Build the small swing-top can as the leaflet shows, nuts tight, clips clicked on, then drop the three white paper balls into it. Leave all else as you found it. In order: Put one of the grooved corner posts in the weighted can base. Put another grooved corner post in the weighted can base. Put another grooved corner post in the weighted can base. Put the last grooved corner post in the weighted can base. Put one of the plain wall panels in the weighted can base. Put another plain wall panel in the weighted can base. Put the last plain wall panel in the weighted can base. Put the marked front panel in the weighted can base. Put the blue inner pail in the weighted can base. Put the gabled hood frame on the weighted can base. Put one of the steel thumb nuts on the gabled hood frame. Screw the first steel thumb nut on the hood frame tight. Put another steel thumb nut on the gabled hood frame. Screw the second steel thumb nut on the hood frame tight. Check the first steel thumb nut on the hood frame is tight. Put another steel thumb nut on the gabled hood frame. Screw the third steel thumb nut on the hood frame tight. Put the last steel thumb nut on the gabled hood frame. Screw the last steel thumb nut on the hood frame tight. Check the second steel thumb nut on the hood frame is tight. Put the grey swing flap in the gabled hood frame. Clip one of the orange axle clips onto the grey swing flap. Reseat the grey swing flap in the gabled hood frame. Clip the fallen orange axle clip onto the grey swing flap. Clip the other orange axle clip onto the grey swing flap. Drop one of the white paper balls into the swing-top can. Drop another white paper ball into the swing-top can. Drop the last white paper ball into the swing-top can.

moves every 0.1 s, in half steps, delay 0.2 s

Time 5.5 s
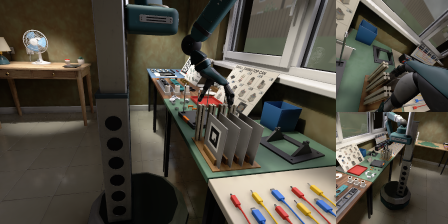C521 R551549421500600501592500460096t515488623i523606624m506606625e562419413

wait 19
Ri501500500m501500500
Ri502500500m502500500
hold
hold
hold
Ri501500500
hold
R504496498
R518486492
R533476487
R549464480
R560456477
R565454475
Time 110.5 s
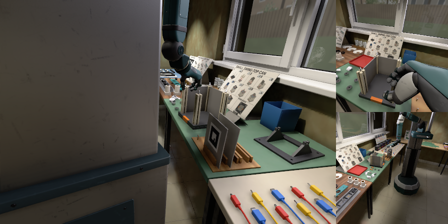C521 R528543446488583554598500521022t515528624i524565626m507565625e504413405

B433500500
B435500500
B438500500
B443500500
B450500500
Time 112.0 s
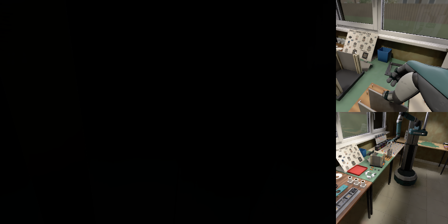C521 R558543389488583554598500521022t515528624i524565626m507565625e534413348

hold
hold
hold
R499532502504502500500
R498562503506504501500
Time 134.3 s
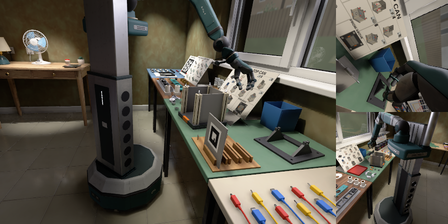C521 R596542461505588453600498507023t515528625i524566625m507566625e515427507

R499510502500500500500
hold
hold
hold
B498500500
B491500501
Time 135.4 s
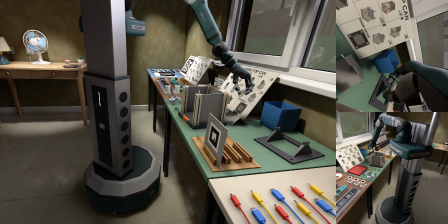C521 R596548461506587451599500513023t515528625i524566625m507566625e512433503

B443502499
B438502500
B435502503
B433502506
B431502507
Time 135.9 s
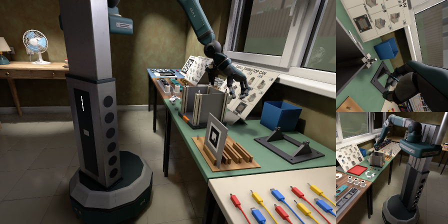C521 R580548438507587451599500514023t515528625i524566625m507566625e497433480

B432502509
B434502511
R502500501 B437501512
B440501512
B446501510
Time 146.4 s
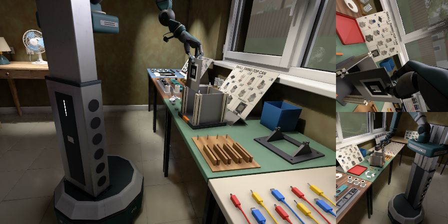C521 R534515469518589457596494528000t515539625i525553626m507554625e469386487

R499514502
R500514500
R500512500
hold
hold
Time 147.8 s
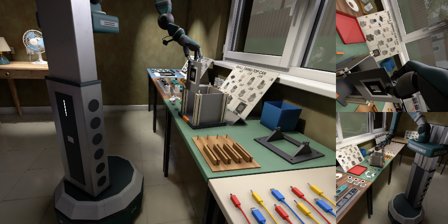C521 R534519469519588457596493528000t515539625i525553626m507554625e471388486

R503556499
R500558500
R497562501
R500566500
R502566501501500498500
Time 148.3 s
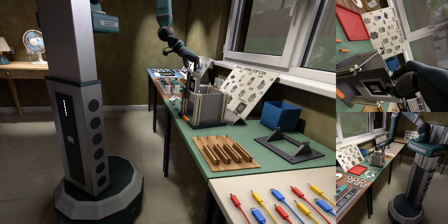C521 R534533469519588457596493528000t515539625i524552626m507554625e479401484

R499564502
R499560502
R500546500500500500500
R500530500
R499514502
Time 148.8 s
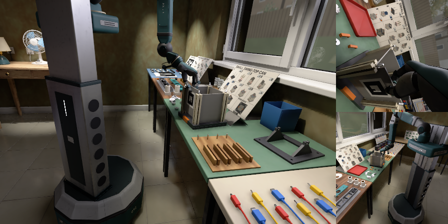C521 R534551469519588457596493528000t515539625i524552626m507554625e486417483

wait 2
R499504502t502511496i498494498m499496498
Rt501504499i499498499m500499499
Rt500499500i500501500m500501500
Rt500497500i500503500m500503500
Rt500495500i500505500m500505500
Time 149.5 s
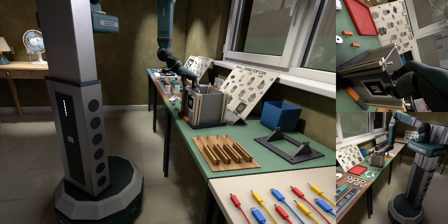C521 R534555469519588457596492528000t514539625i524552626m506554625e487421482

Rt501488499i501515500m500513500
Rt501491499i500512499m500509500
Rt501494500i500508500
Rt500499500i499501500
hold
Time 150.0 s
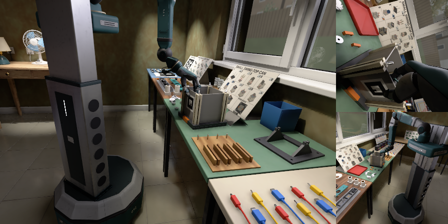C521 R534555469519588457596493528021t515529624i525564625m507565625e487421482

R500496500
R500472500
R499448502t500494500i500506500m500506501
R501428510500498500500t500490500i500511500m500510501
R503424527502496501500i500510500m500509500
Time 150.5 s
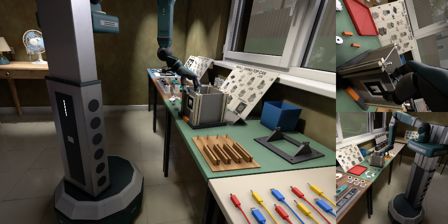C521 R534553469519588457596493528023t515528624i524565625m507566625e487419483

R509450561503490502500
R512482590503484502500
R514496603503480502500m500501500
R517496607505480503500
R513496609505482503500
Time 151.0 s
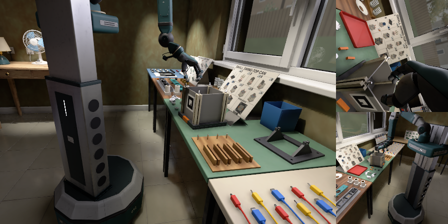C521 R536538481522589461593493535042t515518624i524576625m507575625e483405491

R510498610505480503500
R508498611505480503500
R502496612505482503500
R496496611505482503500
R491498611505482503500
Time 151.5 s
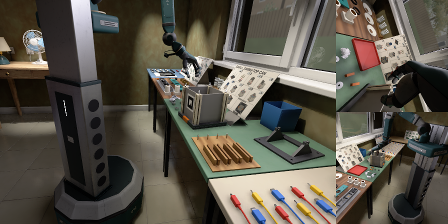C521 R539538510526591468586494551043t515518624i524576625m507576625e483404508

R489498611505482503500
R481498612505482503500
R475496610503480502500
R472496608502480504500
R468496606504482505500
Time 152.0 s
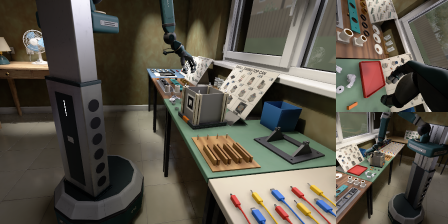C521 R537537540528593477576494565043t515518624i524576625m507576625e480404524

R464498606504482505500
R459498603502482504500
R455496601502482504500
R449496600504482505500
R446498598504484505500
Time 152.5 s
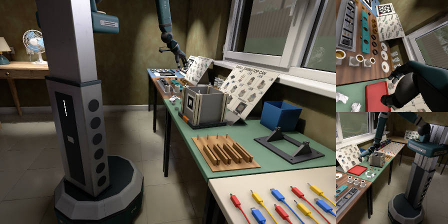C521 R529536568528595484564495577043t515518624i524576625m507576625e473403538

R442498596501482505500
R439498594501482505500
R434498589501482505500
R429496586502482504500
R426496584502484504500
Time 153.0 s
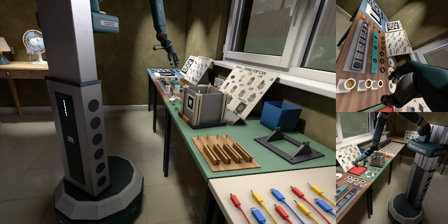C521 R516536591526596489551496586043t515518624i524576625m507576625e464403551

R423498580501484505500
R420498578501484505500
R416498576500482504500
R414498573500482504500
R411498566501484505500
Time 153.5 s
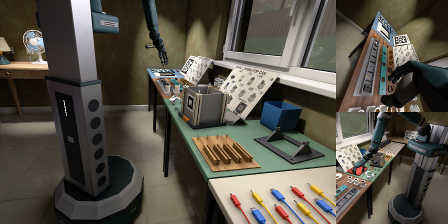C521 R495535616523597495536497593043t515518624i524576625m507576625e453404562

R407496564501484505500
R405496560500484504500
R403498555500484504500
R403498552500484504500
R401498551500484504500
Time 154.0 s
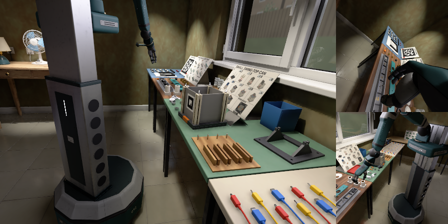C521 R473534632520598498522498598043t515518624i524576625m507576625e441404570

R399498550500484504500
R398496549500484504500
R402496545498484503500
R421498537498488503500
R443500527501492503500
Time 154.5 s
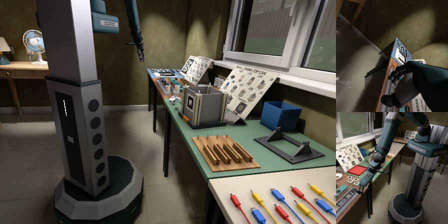C521 R445534647516599500505499600043t515518624i524576625m507576625e427405576

R468500516
R488498505500498500500
R496498500
hold
hold
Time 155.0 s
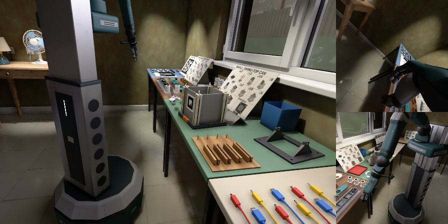C521 R432534654514599500498500600043t515518624i524576625m507576625e420407578

hold
B500500498
B499500493
B497500484
B496500476
R503500499 B495500468
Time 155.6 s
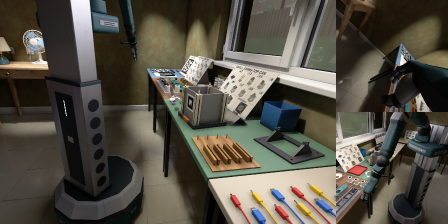C521 R433533653515599500499500600043t515518624i524576625m507576625e421407578

B494500460
B492500453
B491500447
R501498498 B490501441
B489501435
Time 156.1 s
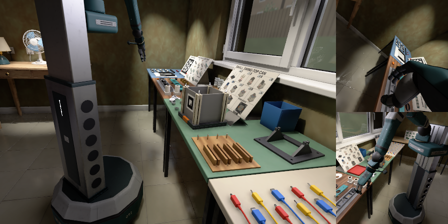C521 R453534645514599498512500599043t515518624i524576625m507576625e431407572

B489501431
R501500498 B488501427
B487501424
B487501421
B487501419
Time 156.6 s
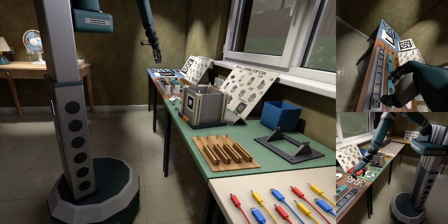C521 R483533625514599495534500594043t515518624i524576625m507576625e447407556

B486501418
B486501417
B487501418
B487501419
B487501422
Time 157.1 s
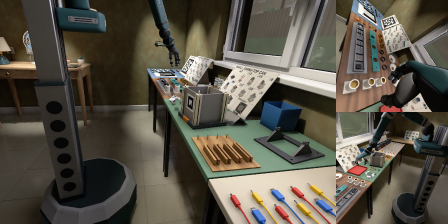C521 R518534583511599491563500578043t515518624i524576625m507576625e461407533

B487501425
B488501429
B489501433
B490501439
R500500500 B491501444
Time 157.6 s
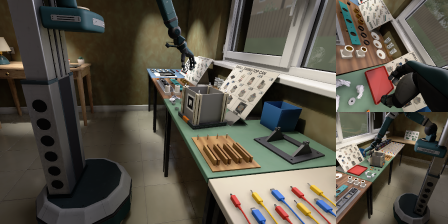C521 R537533539508599488583500556043t515518624i524576625m507576625e467407508

B492501451
R500500500 B493501458
B494501465
R499500502 B495500473
B497500481
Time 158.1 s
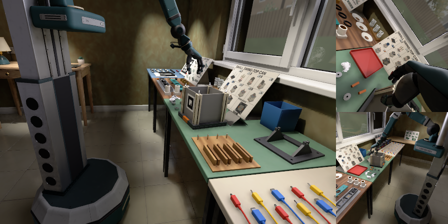C521 R541533506505599486592500538043t515518624i524576625m507576625e467407490

B498500488
R502500501 B501500495
B507500499
B517500498
B527500496
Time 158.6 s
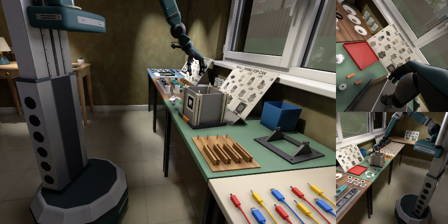C521 R541534496504599486595500532043t515518624i524576625m507576625e466407484

B537500494
B546500492
B553500491
B559500491
B563500490
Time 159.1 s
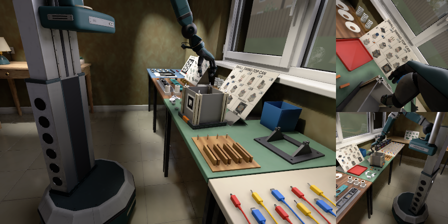C521 R555533492504599486595500531043t515518624i524576625m507576625e482407480

B566499490
B567499490
B567500492
B564500492
B560499491
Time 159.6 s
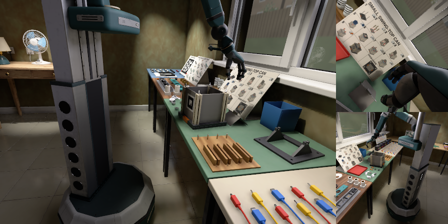C521 R592534477504599486596500527043t515518624i524576625m507576625e516407469

B555499492
B547500495
B539500496
B529500496
B519500497
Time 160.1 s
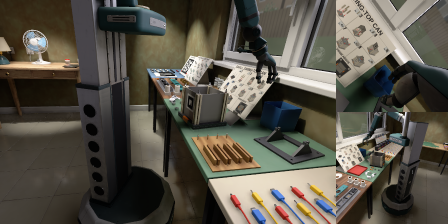C521 R623534464503599486597500525043t515518624i524576625m507576625e546407458

B509500499
hold
hold
hold
hold
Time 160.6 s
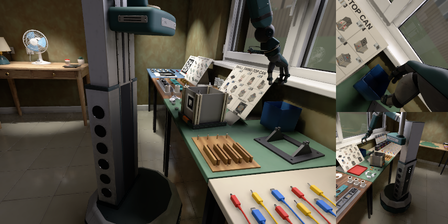C521 R631534460503599486597500524043t515518624i524576625m507576625e555407454

B500500500
hold
hold
hold
hold
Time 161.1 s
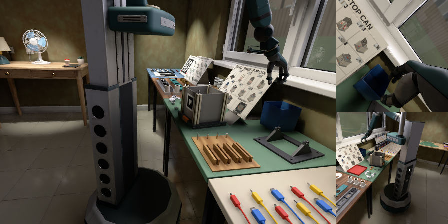C521 R631533460503599486597500524043t515518624i524576625m507576625e555407454

R512514503
R529530503
R544544504502502501500
R552554507
R547558506503502499500
R536556505
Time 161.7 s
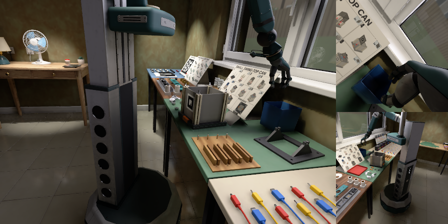C521 R635538460503599486597500524043t515518624i524576625m507576625e558414455

R519542504
R506528501
R500514500
hold
hold
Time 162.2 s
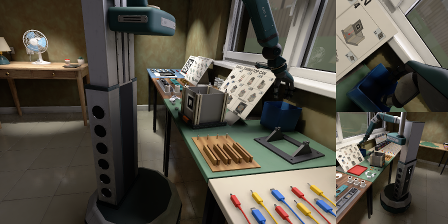C521 R645551462502599487597501522043t515518624i524576625m507576625e562430455

hold
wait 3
R504510500
R509524501
R511536502501502498500
R513542501
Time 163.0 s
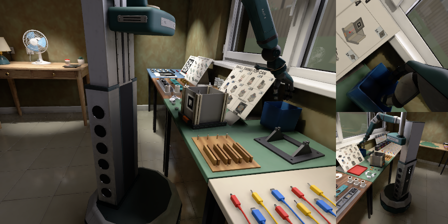C521 R645553462503599487597500522043t515518624i524576625m507576625e562432455

R514544504
R512542503500500500500
R512542503
R512540503t500494500i500506500m500506500
R506524501t500482500i500517500m500518500
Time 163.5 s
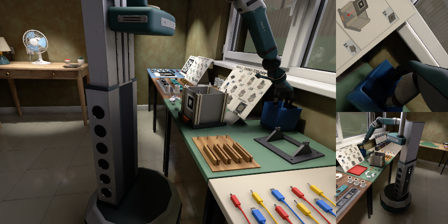C521 R648565462503599488598500522043t515518624i524576625m507576625e563445455

Rt500479500i500521500m500521500
Rm500518500
R500500500t501485499m500517499
Rt501483498m499517498
Rt502481497m499517497
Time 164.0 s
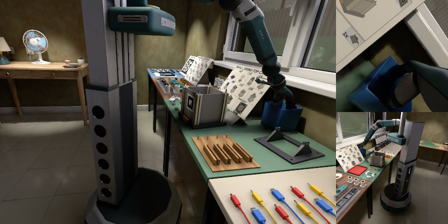C521 R650570463503599488598500522069t514508626i524596626m507588626e562452455

Rt503480496m499518497
Rt503478495m499519496
Rt503476494m499520495
Rt504473493m499521495
Rt504470492m499522494
Rt504467491m499524494
R500498500t503464490m499526493
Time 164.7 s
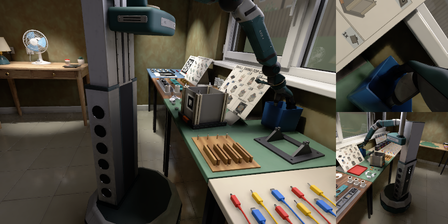C521 R650570463503599488598499522070t515509626i524598626m506590627e562452456

R500486500t503462489m499528493
R497472498t504463489m499529492
R482460492t505468490m499531492
R462454485500502500500t505473491m499531492
R448452482500504500500t504476492m499531492
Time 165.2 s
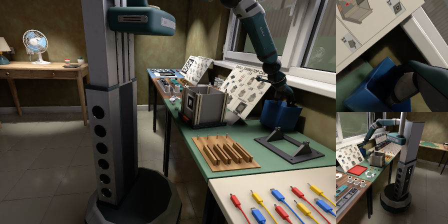C521 R650567463503599488598499522078t515502626i524598626m506591626e562449456

R443452479t504478492m499532492
R449444480501504503500t503479492m499532491
R459434483t502480493m498533491
R474420489t503478493
R487410495t503477494m498533491
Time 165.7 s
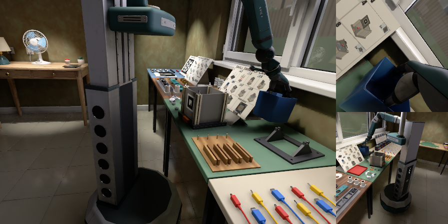C521 R637554458503599488598499519075t518506626i524598626m507593625e561427453

R495406497t504476494m498533490
R495406501t503474494m498533490
R481410510500498500500t503472494m498533490
R463418520500496500500t503472494
R440440532499494502500m498534490
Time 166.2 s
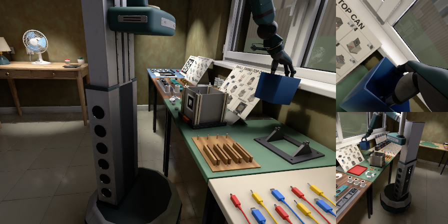C521 R632528457503599488598499519070t519511625i524598626m507596625e554405453

R423462541499492502500t502473494
R413480547500490500500
R410494547500488500500
R409500549499486502500t501472494
R408500551501486503500t501472494
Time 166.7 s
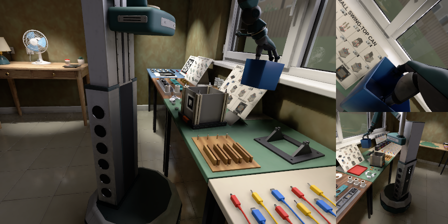C521 R613516467505599488596499526070t519512626i524598626m507596626e543388457

R408500551502486501500t500472494
R408500551500484500500t500472494
R408500551499484502500t499472494m497534489
R408500551501482503500t500472494
R408500551500480500500
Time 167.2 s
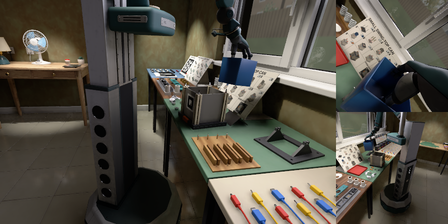C521 R588516480506599489592499540070t518512625i524598626m506597626e535381464

R412500548500480500500
R428502541501484503500m498534489
R450500531501488503500m499534489
R473500519
R491500508500498500500
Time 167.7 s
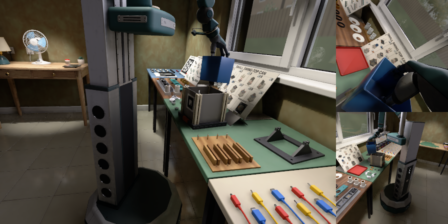C521 R567517491508599490584499554069t516513625i524598626m506597626e528377472

Rm499533489
R499500502500500500500
B499500499
B491500491
B477501475
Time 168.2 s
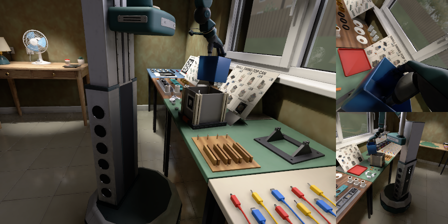C521 R564517493508599490583499556069t516513625i524598626m506597626e527377473

R496496500 B462501459
R494496499 B452502449
B447503444
B448503445
B455502454
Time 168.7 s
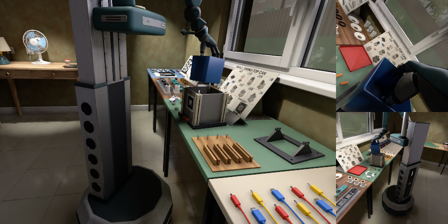C521 R552517485506599489590499544069t516513625i524598626m506597626e515377471

B468501467
B484500483
R505500499
hold
hold
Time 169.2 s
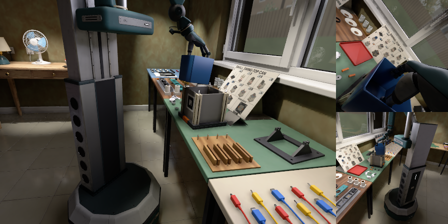C521 R538517480505599488595499533069t516513625i524598626m506597626e498377470

hold
hold
hold
hold
hold
